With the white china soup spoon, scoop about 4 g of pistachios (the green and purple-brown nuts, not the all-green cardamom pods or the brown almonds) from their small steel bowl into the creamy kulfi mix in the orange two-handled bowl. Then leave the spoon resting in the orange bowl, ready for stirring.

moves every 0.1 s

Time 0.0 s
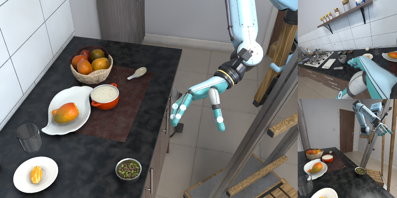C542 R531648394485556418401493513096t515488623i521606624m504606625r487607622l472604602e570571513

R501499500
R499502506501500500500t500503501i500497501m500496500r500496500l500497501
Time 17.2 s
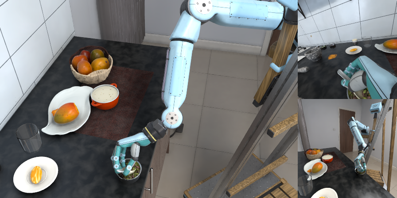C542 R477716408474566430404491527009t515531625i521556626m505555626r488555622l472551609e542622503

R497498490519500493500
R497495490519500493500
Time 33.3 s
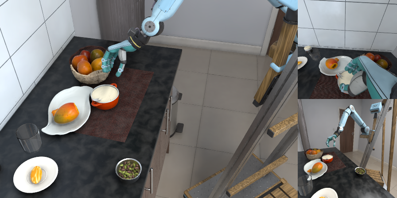C542 R464688505474584453411499547040t515519625i521575626m504574626r487575621l472577609e565579539

hold
hold
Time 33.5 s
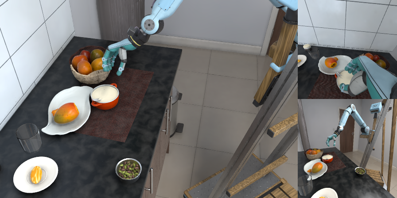C542 R464687506476586455411499546040t515519625i521575626m504574626r487575621l472577609e566576535

hold
hold
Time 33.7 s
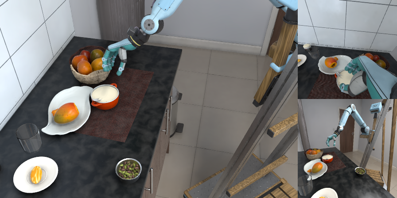C542 R464687505476586455411500546040t515519625i521575626m504574626r487575621l472577609e566576535

R501499499
hold
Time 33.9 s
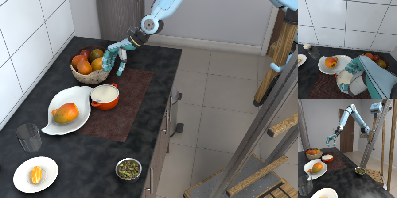C542 R464687505476586455411499546040t515519625i521575626m504574626r487575621l472577609e566576535

R501499499
hold
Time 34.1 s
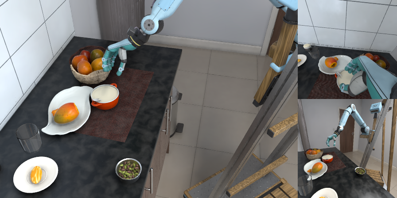C542 R464687505476586455411499546040t515519625i521575626m504574626r487575621l472577609e566576534

hold
hold
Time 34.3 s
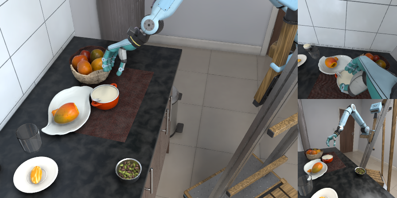C542 R464688505476586455411499546040t515519625i521575626m504574626r487575621l472577609e566576534

hold
hold
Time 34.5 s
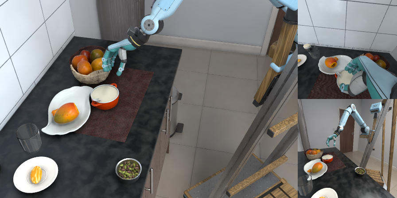C542 R464688505476586455411499546040t515519625i521575626m504574626r487575621l472577609e566576534

hold
hold
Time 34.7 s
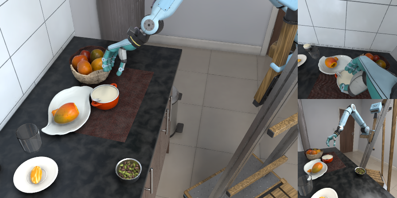C542 R464688505476586455411499546040t515519625i521575626m504574626r487575621l472577609e566576534

hold
hold
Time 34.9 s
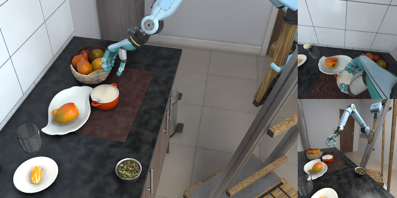C542 R464688505476586455411499546040t515519625i521575626m504574626r487575621l472577609e566576534

hold
hold
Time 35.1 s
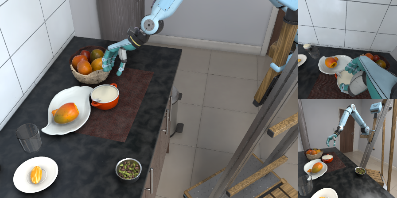C542 R464688505476586455411499546040t515519625i521575626m504574626r487575621l472577609e566576534

hold
hold
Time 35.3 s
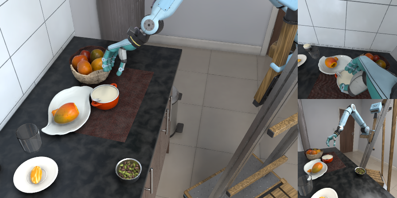C542 R464688505476586455411499546040t515519625i521575626m504574626r487575621l472577609e566576534

done
